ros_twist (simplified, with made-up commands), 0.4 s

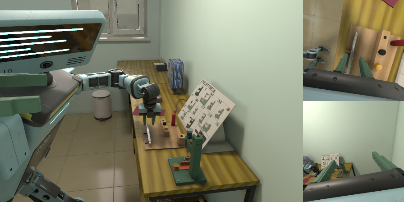R 332 -392 1317, 93 37 -7, 37 -93 2, 110. L 491 323 863, -4 25 -97, 99 12 -1, 35. Base. Camera 512 -693 1431, -1 92 -40, 100 1 1

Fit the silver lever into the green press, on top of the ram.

right_twist: {linear: {x: 0.000, y: 0.000, z: 0.000}, angular: {x: 0.00, y: 0.00, z: 0.00}}
right_gripper: {position: 0.110}
left_twist: {linear: {x: -0.004, y: 0.003, z: -0.015}, angular: {x: 0.00, y: 0.00, z: 0.00}}
left_gripper: {position: 0.027}
cmd_vel: {linear: {x: 0.000, y: 0.000}, angular: {z: 0.000}}
